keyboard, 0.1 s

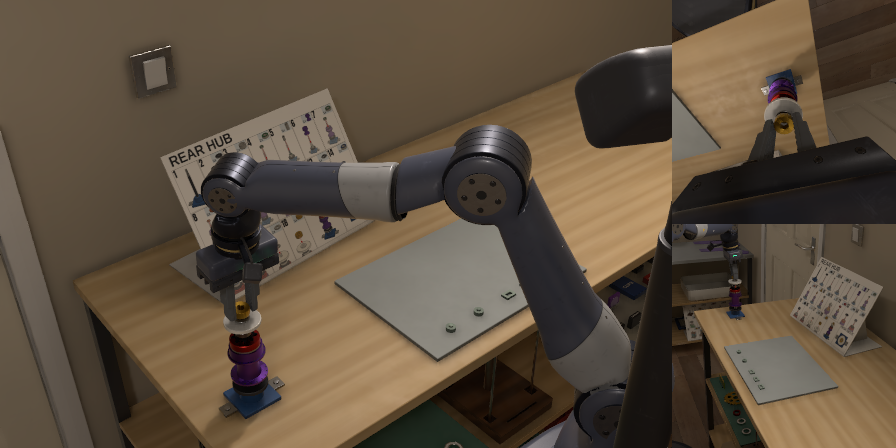R -172 747 939, -7 99 9, -80 0 -60, 27. Base. Camera 938, -2 54 84, 100 4 0

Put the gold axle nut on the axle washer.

> f2 k2 l1 x27
